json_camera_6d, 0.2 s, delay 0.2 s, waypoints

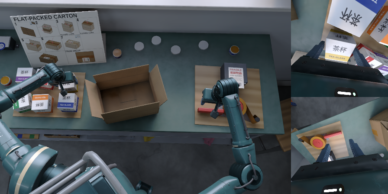R 281 27 1048, -1 29 96, -99 -12 3, 60. L -409 -71 1261, -3 18 98, -99 13 -6, 91. Base. Camera 1265, 0 -30 -95
{"right": {"position": [0.281, 0.027, 1.048], "rotation": [-0.119, 0.951, -0.287, -0.993, -0.117, 0.026], "gripper": 0.060}, "left": {"position": [-0.409, -0.071, 1.261], "rotation": [0.143, 0.974, -0.175, -0.989, 0.135, -0.059], "gripper": 0.091}, "base": [0.000, 0.000, 0.000]}

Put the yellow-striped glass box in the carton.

{"right": {"position": [0.282, 0.027, 1.048], "rotation": [-0.118, 0.950, -0.290, -0.993, -0.116, 0.025], "gripper": 0.060}, "left": {"position": [-0.409, -0.071, 1.261], "rotation": [0.153, 0.973, -0.176, -0.988, 0.144, -0.061], "gripper": 0.086}, "base": [0.000, 0.000, 0.000]}
